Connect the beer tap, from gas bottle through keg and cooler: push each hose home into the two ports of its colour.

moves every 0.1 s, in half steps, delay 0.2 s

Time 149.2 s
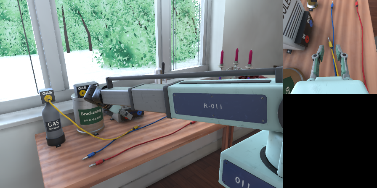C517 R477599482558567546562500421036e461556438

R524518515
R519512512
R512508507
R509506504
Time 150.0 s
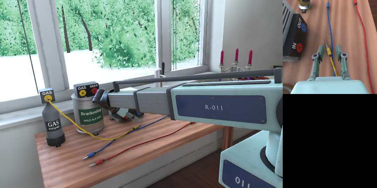C517 R484605486561567543558500418036e467563445

R499500502500496500490
R499502502500490500500
R499506502500480500500
R499510502500470500500
R499516502498460499500
R500522503500454500500
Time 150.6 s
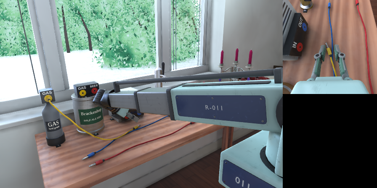C517 R484605487559567545561500421026e468563444

R500530503500454500500
R500538503499458502500
R499544502499470502500
R496546502499480502500
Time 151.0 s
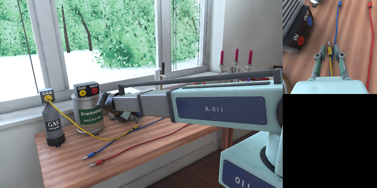C517 R484608487548567557577500436026e474565438

R492536504
R485522506
R480508507
R475504506
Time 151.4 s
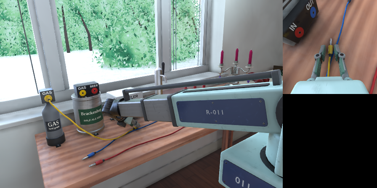C517 R484615487539568562585500447026e478571435

R478508506
R484510505
R490510503
hold
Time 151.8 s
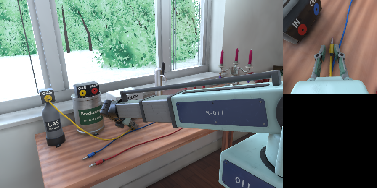C517 R480616489539568563585500447026e476572436

hold
R500502500500500500474
hold
hold
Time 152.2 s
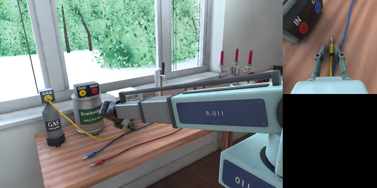C517 R479617489539568563585500447026e474573436

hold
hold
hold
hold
